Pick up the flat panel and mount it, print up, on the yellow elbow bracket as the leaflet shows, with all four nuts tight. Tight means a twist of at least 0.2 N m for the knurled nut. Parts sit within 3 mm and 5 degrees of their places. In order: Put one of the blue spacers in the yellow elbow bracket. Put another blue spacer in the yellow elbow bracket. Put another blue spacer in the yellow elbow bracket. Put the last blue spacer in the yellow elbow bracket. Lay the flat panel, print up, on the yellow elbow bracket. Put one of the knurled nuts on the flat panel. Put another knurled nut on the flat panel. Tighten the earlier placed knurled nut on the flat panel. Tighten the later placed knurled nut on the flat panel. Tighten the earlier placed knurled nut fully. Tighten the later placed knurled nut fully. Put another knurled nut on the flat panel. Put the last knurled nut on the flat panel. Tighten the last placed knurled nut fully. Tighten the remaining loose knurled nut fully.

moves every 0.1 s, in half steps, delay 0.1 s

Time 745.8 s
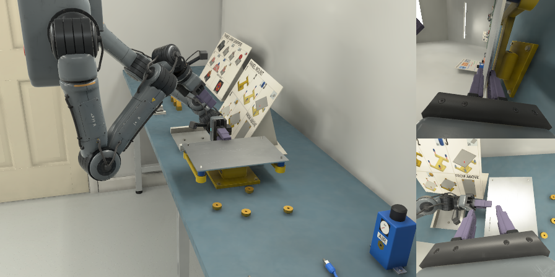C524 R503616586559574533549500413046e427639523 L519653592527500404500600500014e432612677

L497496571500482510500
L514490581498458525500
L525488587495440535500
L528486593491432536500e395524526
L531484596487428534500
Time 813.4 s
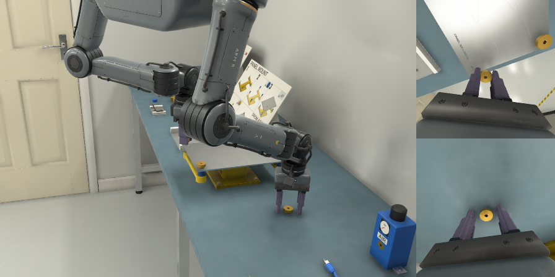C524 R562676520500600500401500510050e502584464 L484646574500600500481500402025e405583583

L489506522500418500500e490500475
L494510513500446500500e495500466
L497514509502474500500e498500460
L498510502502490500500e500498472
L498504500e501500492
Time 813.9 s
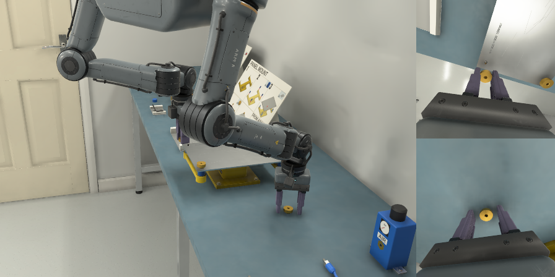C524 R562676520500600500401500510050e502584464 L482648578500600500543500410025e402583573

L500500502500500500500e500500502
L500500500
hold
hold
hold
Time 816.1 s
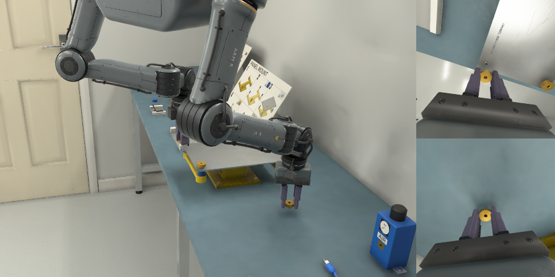C524 R562670520501600500400501507026e500583462 L482649579500600500544500410025e402583571

R499448531500424500500
R499468536500408500500
R500480538500402500500
R498486539500402500500
R498488539500404500500
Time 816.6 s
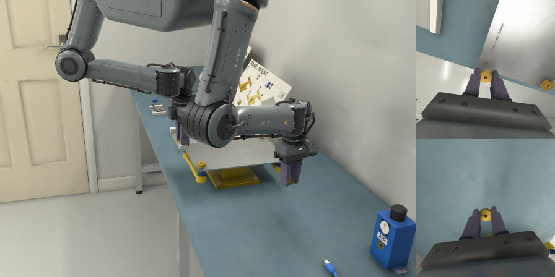C524 R562656530500600500428500431026e506585464 L482649579500600500544500410025e402583571

R499488536500404502500
R500486538500402502500
R498486539500402500500
R498486537500404500500
R499486536500404500500
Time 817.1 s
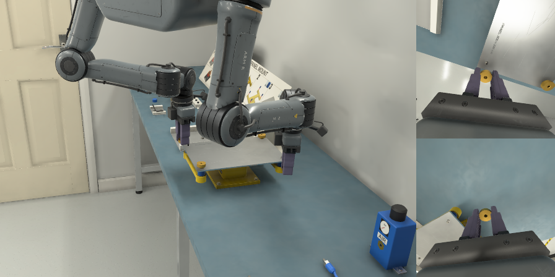C524 R562652539500600500505500400026e511588472 L482649579500600500544500410025e402583571

R498488539500404500500
R500486538500402500500e506504550
R500486538500404500500e498502543
R498486537500408500500e501500534
R497488531498416500500e503498532
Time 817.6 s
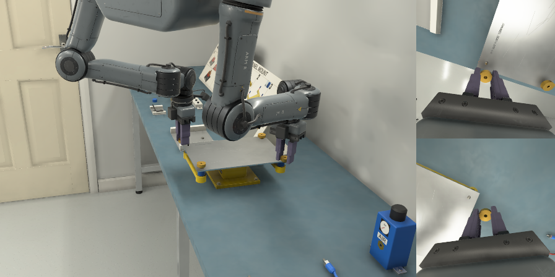C524 R561648551500600500589500453026e514589487 L482649579500600500544500410025e402583572

R500496524500436500500e508500525
R500506514500464500500e518502509 L500500500500498500500
R501510506500484500500e518502497
hold
hold
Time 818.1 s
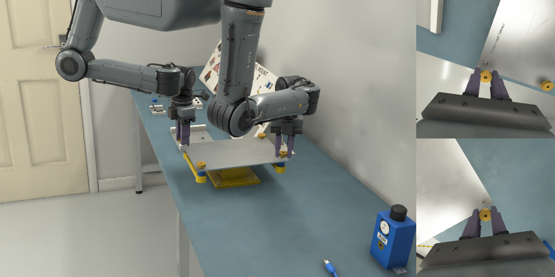C524 R561648555500600500600500494026e517589490 L482649578500600500545500411025e402583571

R500500500500500500500
hold
hold
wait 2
R500498502 L502500502
R501500506 L507500503
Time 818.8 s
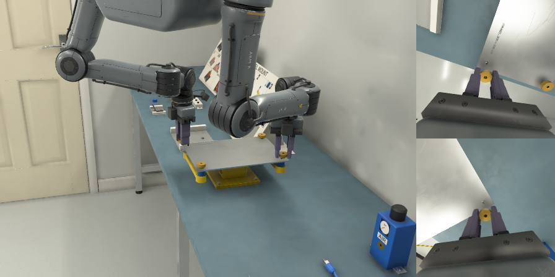C524 R561649555500600500600500494026e517589490 L482649579500600500545500411025e402583571

R502500510 L509500505
R502500510 L509500505
R500500510 L509500505
R499502508 L509500505
R499502508 L509500505
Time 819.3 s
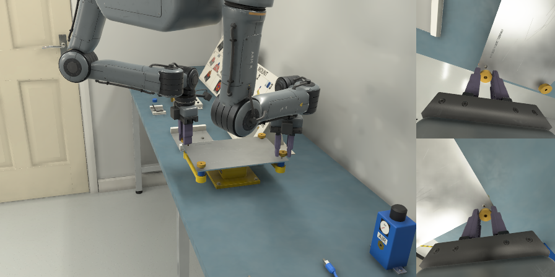C524 R561649558500600500600500494026e519589491 L484649580500600500545500411025e405584572

R500500510 L509500505
R502500512 L509500507
R502500510 L509500507
R499504506 L507504503
R499508504 L502508500
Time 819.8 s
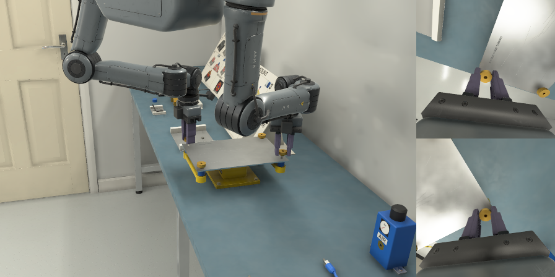C524 R561649561500600500600500494026e521589492 L487649581500600500545500411025e407585572

R500508500 L502508500
R502508500 L502508500
R500508500 L500508500
L499504496498500500500
L500502498
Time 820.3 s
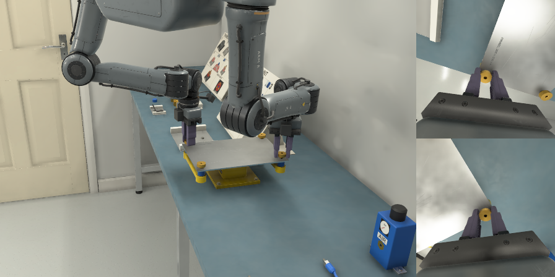C524 R561651561500600500600500494026e524589490 L487651582500600500545500411024e407585568

hold
hold
R502502500500546500500 L502502498500546500500
R502502500500592500500 L501502496500592500500
R502502498500604500500 L499502496500606502500
R502502498500606500500 L499502496500606500500
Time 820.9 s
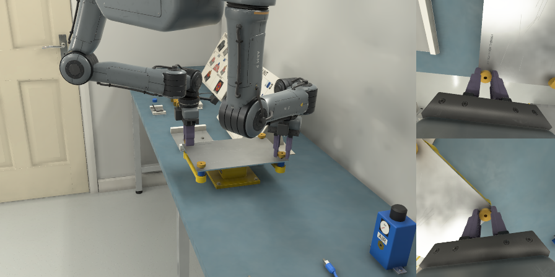C524 R561651561500600500587500452026e522589487 L487651581500600500502500400024e404583569

R502502498500608500500 L498502498500606500500
R501502496500608500500 L498502498500608500500
R499502496500606500500 L498502500500606500500
R499502496500606500500 L498502500500608500500
R499502496500606500500 L498502500500608500500
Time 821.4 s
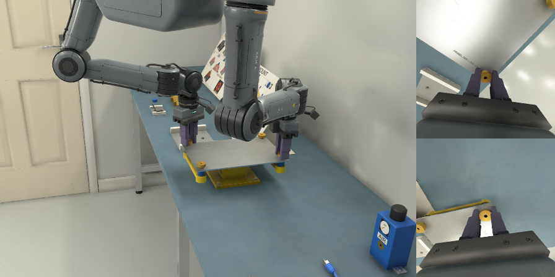C524 R561651561500600500514500401026e520589483 L487651581500600500421500438024e400582567

R499502496500606500500 L498502502502606500500
R499502496500606500500 L498502502502606500500
R497502496498606500500 L499502504500606500500
R497502496498606500500 L501502504500606500500
R497502496500606502500 L501502504502606500500
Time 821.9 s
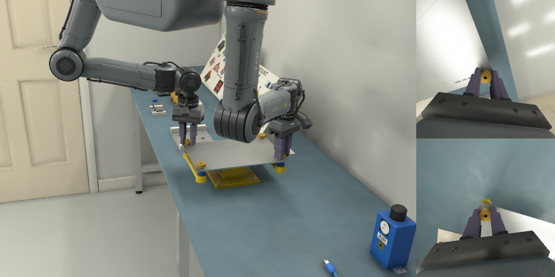C524 R561651561500600500416501446024e520589480 L486651581500600499411500545024e398581566

R498502498500606502500 L501502506502608500500
R498502498498606502500 L503502506500608500500
R496502499498606502500 L503502506500606498500
R496502499500606502500 L505502505502606498500
R496502501500606502500 L505502503502606498500
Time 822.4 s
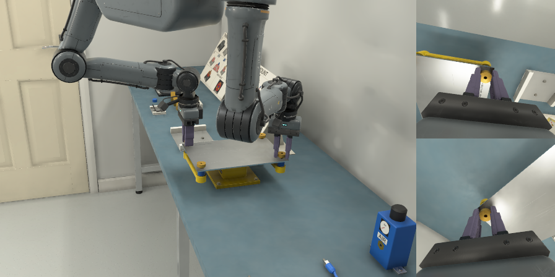C524 R561651561500600501410500544024e521589481 L486651581499600499493501600024e400581565

R498502500498606502500 L505502503500606498500
R498502500500606502500e510500525 L507502503500608498500e527512516
R498502500500606502500 L507502503502608498500
R498502502500606502500 L506502501502606498500
R498502502500606502500 L506502501500606498500
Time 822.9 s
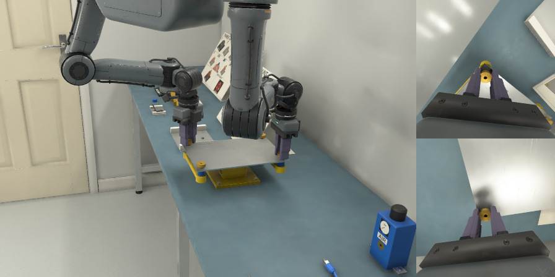C524 R561651561500600500481500598024e523589485 L486651582499600500576501565024e405584566

R500502502500606502500 L506502499500606498500e517508516
R500502502500606500500e498500516 L506502499500608498500e502502516
R500502502500606500500e493500507 L506502497500608498500e498500512
R500502502502606500500e495500505 L506502497500606498500e496500513
R502502500502604500500e494502501 L504502497500606498500e499502508
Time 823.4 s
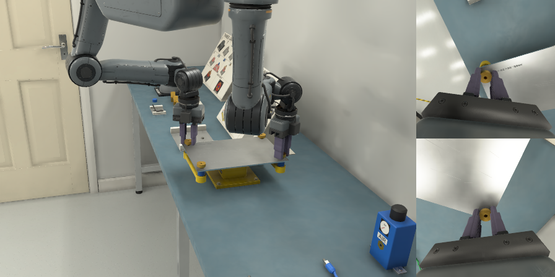C524 R561652561500600500575500566024e525589490 L486651582499600500595501469024e409585568

R502502500500606500500e494500503 L503502495500608498500e498500512
R502502500500606500500e492498503 L503502495500606500500e494498511
R502502500500606500500e492500501 L501504496500608500500e495498507
R502502498500604500500e496500501 L501504496498608500500e499500506
R502502498500598500513e494500503 L499504496498600500513e503502508
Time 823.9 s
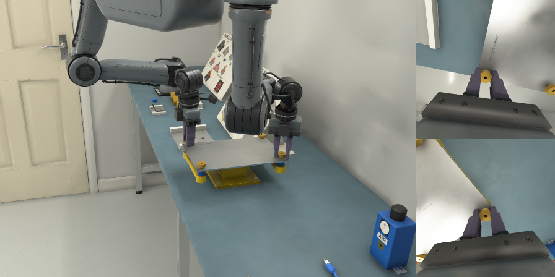C524 R561652561500600500595500470024e525589490 L487651581500600501523501403024e408585569

R502502498500566500500 L500504498498566500500
R502502498500530500500 L500504498500530500500
R502502498500510500500 L500504498500512500500
hold
hold
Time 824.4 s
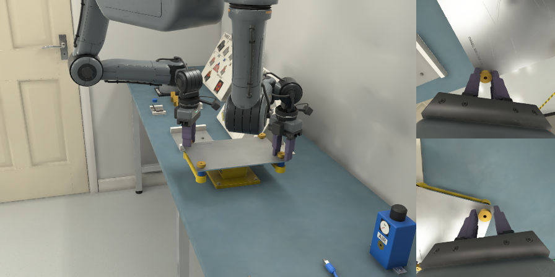C524 R562652561500600500568500426037e524589491 L487652581500600500470500405034e409585571

hold
hold
hold
R500500500500454500500 L500498502500454500500
R500500502500408500500 L500498502500408500500
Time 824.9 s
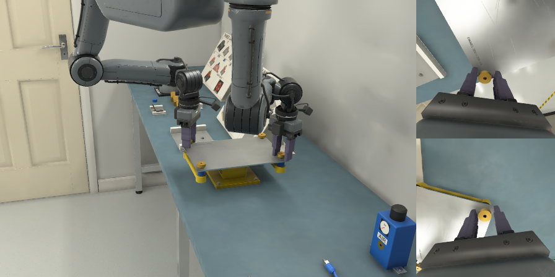C524 R562652561500600500571500430037e524589491 L487652581500600500475500403037e409585571

R500500500500394500500 L500500500500394500500
R498498502500394500500 L501500504500394500500
R498500500502394500500 L499500504500394500500
R498500498502394500500 L498500500502394500500
R498500500500394500500 L498500500502394500500
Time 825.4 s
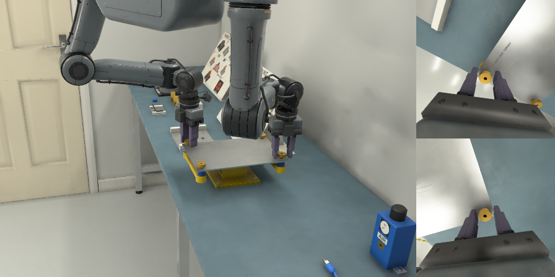C524 R561652561500600500597500525037e523589485 L487652582499600499570500429037e405583566

R500500502500394500500 L498498502500396500500
R500498500500394500500 L500498500500396500500
R498500498500396500500 L498500500502394500500
R500500500500394502500 L498500502502394500500
R500500500500394502500 L498500500500394500500
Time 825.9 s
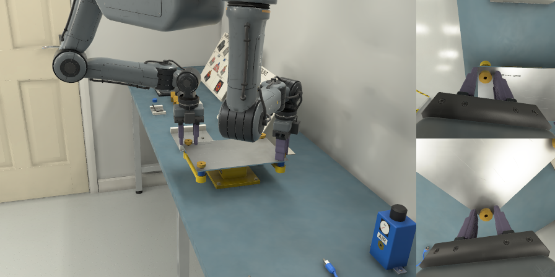C524 R561652561500600500517500598037e521589481 L486652582500600500594500534037e399581566

R500500498502396500500 L500500498500396500500
R500500498502394500500 L500500498500396500500
R500500500500394500500 L500500500500394500500
R502498502500394500500 L500500500500394500500
R502500500500394500500 L500500500502396500500
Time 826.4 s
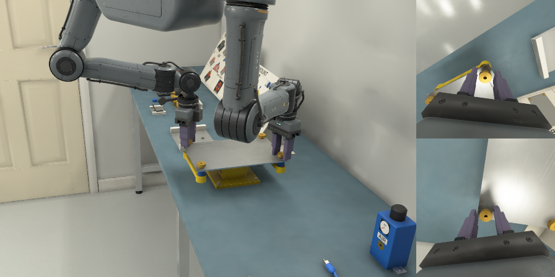C524 R561651560500600500424500565037e519589480 L486652582500600499520501598037e398581565

R500500500500394500500 L500500500500396502500
R500500500500396500500 L500500500500394502500
R500500500500396500500 L502500498500394500500e519510507
R500500502500394500500e510502525 L500500500500394500500
R500498500500394500500 L502500498500394500500
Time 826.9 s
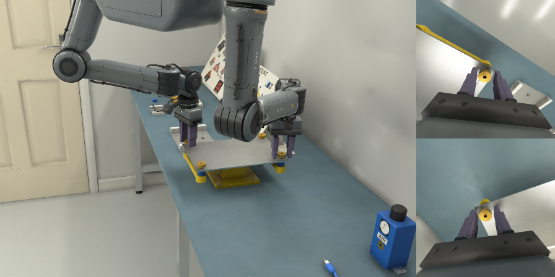C524 R561651560500600501405500469037e521589484 L486652581500600499426500567037e402583567

R500498500500394500500 L502500502500394500500
R500502500498394500500 L498500500500396502500
R500502500498394500500 L500500500500396502500
R500500502500396500500e508500515 L501500504500394500500e518506499
R500500500500394500500e503500504 L500502498500394500500e508502497
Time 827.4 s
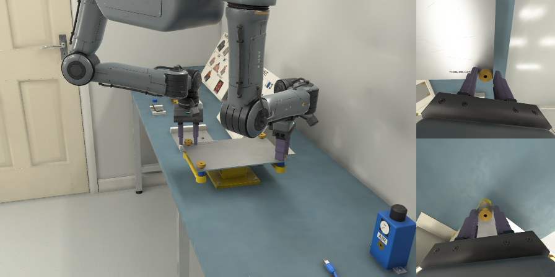C524 R561651561500600500479500402037e524589490 L486651582500600500404500471037e408585567

R500500498500394500500e498500500 L498502498500396502500e501500504
R500500500500394500500e500498500 L500500502500394500500e499498504
R500500500500394500500e500500500 L500500502500394500500e500500500
R500500498500394500500e500500498 L500500498500394500500e500500500
R500500500500400500463e500500500 L500500500500394500500e500500500
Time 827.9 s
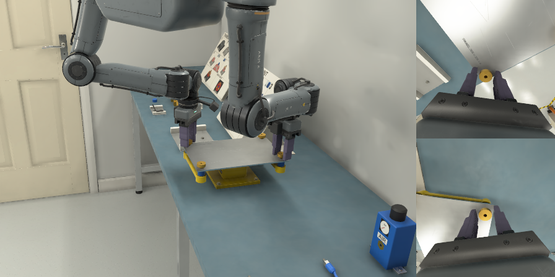C524 R561651560500600500565500424037e524589490 L486652581500600500466500406037e408585567

R500500500500434500500 L500500500500394500500e498500500
R500500500500470500500 L500500500500400500463e500500500
R500500500500490500500 L500500500500434500500
L502500500500470500500
L500500500500490500500
